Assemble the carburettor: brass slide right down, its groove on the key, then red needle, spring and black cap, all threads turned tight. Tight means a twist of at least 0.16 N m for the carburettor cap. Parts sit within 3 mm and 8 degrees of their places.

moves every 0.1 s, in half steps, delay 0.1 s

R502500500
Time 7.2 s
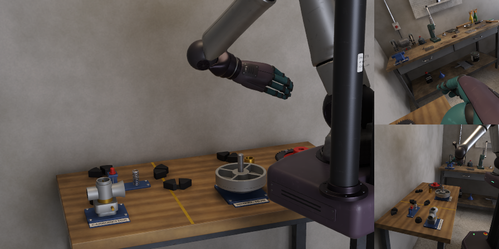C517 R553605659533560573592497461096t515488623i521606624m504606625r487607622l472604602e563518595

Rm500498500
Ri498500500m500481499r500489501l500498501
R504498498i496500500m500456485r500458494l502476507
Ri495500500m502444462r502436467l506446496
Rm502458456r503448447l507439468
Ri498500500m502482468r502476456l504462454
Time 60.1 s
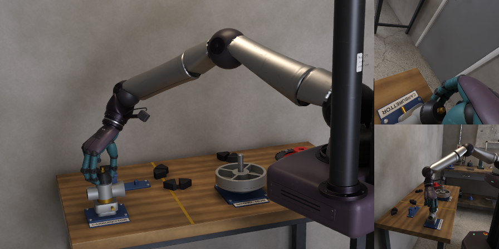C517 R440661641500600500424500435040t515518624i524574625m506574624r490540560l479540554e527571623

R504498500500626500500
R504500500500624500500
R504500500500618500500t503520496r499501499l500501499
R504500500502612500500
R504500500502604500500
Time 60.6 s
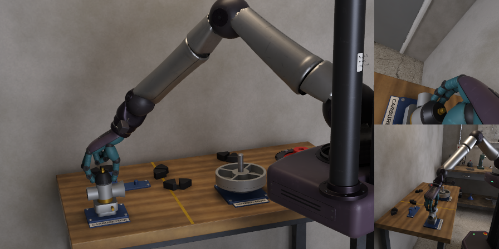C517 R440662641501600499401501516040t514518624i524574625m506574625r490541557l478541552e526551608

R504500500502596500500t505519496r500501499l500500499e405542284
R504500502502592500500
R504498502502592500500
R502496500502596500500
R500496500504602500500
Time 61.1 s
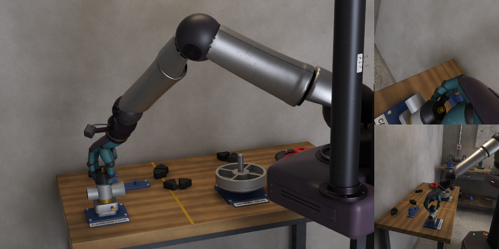C517 R440662641501600498436502577040t517519624i524575625m506574625r490542556l478542551e507560567

R500496500504610500500
R500496500504616500500
R502496500504622500500t501518496r500501500
R502498500504616500500e484588575
R504498500502606500500
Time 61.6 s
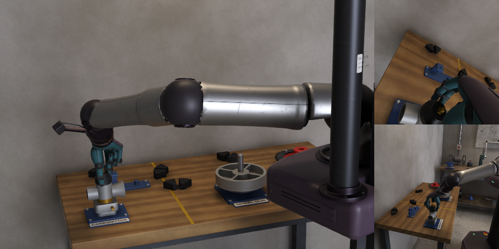C517 R440662641500600499510501599040t516519624i524575625m506574625r490543556l478542551e500588552

R504498502502594500500
R506498502500570500500
R506496502500542498500
hold
hold
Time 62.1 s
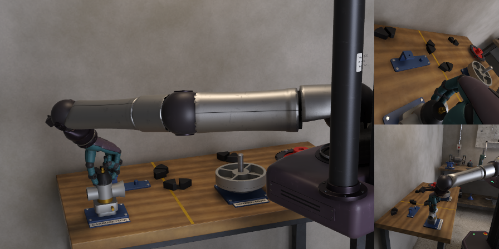C517 R440662641500600500566500575040t515519624i524575625m506574625r490543556l478542551e499598573

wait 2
Rt502513498i499494499m500495499
Rt501504500i500498500m500498500
Rt500499500i500501500m500501500
R504498500502496502500t500497500i500504500m500504500
R502498500500472502500t500495500i500506500m500506500
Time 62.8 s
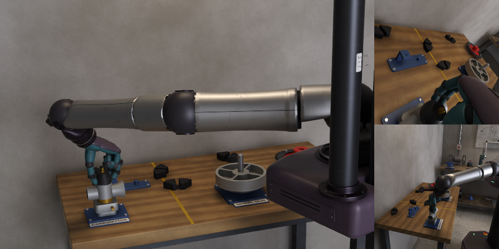C517 R440662641501600499568500574042t515517624i524575625m506574625r490543556l478542551e500598575

R502498498500446500500t500495500m500506500r500500503l500499501e495484402
R504498498500424500500i500503500r500498506l501498505
R504496498502406500500t500499500r500499504l501498504
R504496500502392502500r500498506l501499506
R504498500502384502500e515420435
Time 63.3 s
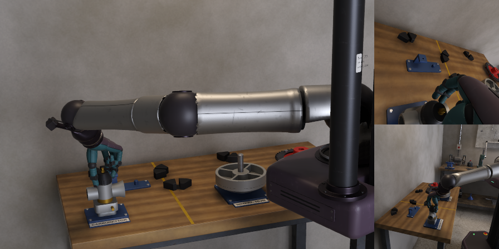C517 R440662641500600499535501594054t515511624i524581625m506581625r490542561l478540554e499594557

R504498500502384500500r500498503l500500504
R504498500502388500500r500500502
R504500500502394502500
R504500498502400502500r500500501
R504496498502404502500
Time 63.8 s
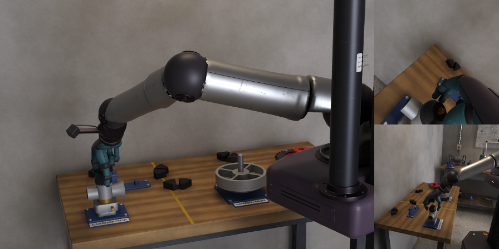C517 R440662641501600499454502589054t515512624i524581625m506581625r490540565l478539559e503570556

R500492496500408502500
R498490498500406502500
R496488498500400504500
R496486500500392504500e585512678
R498488502498386504500e565542645
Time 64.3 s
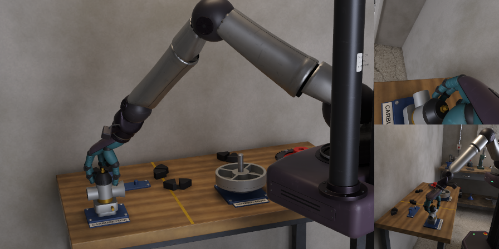C517 R440663640502600500407502537054t515512624i524581625m506581625r490540566l478539559e519550596

R500492502498380502500e538568612
R504494502496376502500e514588585
R506496504496378502500t500502500i500499500
R508500504496386500500t500507500i500497500m500497500r500500499l501500499
R508500504498396500500t500502500i500499500m500499500r500500501l501500500
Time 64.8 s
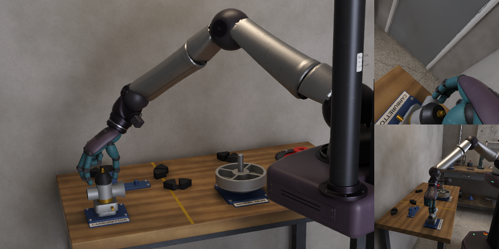C517 R439661640500600501412501453054t515512624i524581625m506581625r490540566l478539559e527563619

R508500502498420500500t500506500i500497500m500497500r500500499
R508498500498454498500t500511498i500495499m500495499r500500497l500500498
Rt501518497i499492499m500492498r500500497
R506498498r500500497l500500497
R504498496500518500500t501518497i499491499m500492499r500500497l501500498
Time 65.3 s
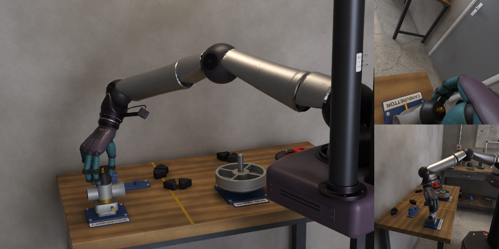C517 R440661641500600500447500415041t516519624i524576625m506575624r490540563l479540557e522582621

R502498496500550500500i500490499l501501498
R502498498500580500500r500500497l501501498
R502500498500602500500t501519496i499492499r500500497l500500498e533388484
R504500498500614500500l500500498
R504500498500622500500t502519496r500501498l500500498
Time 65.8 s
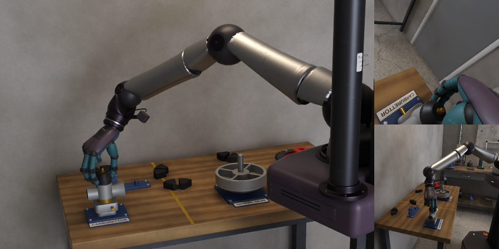C517 R440661641500600500420500440040t515518624i524573625m506573625r490540560l479540554e527568621

R504500500500626500500
R504500500500622500500
R504502500502616500500t504520496i499493499r499501499l500501499
R504502500502608500500
R504502500502600500500
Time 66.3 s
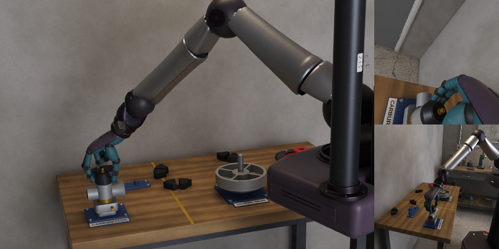C517 R440662641501600499403501524040t514519624i524574625m506574625r490541557l479541552e524551604

R504502500502592500500r500501499l500501499
R504500502502592500500e417606284
R502500502502594500500
R500498500502598500500
R500498500504604500500
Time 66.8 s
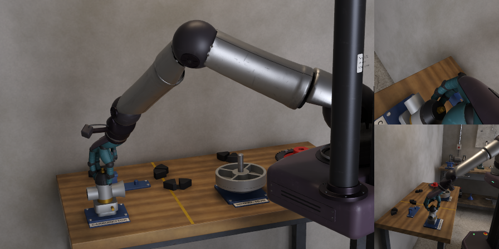C517 R440662641501600498441502581039t516520624i524575625m506574625r490542556l478542551e506563563

R500498500504610500500
R502498500504618500500
R502498500502622500500
R504498500502614500500
R504500502502600498500
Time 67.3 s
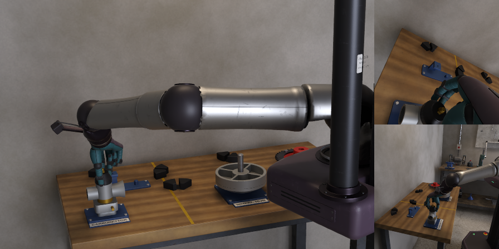C517 R440662641500600499517501598040t515520624i524574625m506574625r490542556l478542551e500591553

R504500502502586498500
R506498502502558498500
Rt505518496i499491498r500501499
R506498500500512500500
hold
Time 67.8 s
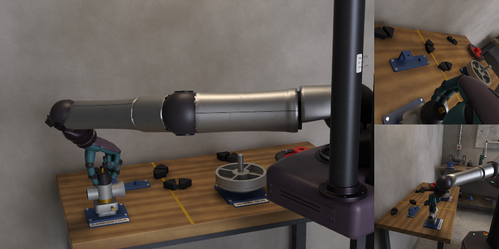C517 R440662641500600500566500575040t515520624i524574625m506574625r490542556l478542551e500598574

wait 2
Rt501509498i499496499m500497499
Rt499500500i500500501m500501500
Rt500498500i500502500m500502500
R504498502500496500500t500496500i500504500m500504500
R504500500500472500500t500494500i500507500m500506500r500499502l500499501e493496448
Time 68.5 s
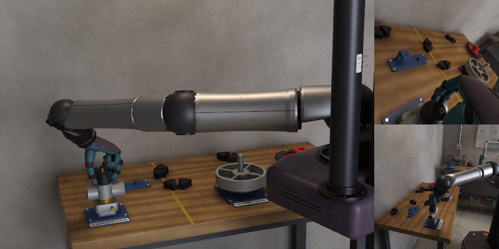C517 R440662641500600500568500573043t515517624i524575626m506575625r490543555l478542551e500598575

R502498500500446500500i500505500r500498506l501497503
R504496498500428502500r500499504l500499504
R504496498502408502500t500499500r500497504l501498504
R504498500502388502500r500499505l500499505e513444395
R504496500502376500500e517404437
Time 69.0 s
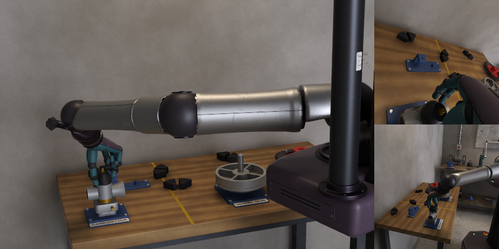C517 R440662641500600499536501593054t515512624i524581625m506581625r490541560l478540555e499594558

R506496500502378500500t500501500l500500503
R506498498502384500500r500500502
R504500498502396502500l501500501
R502500498502404502500r500500501
R502498496502410502500
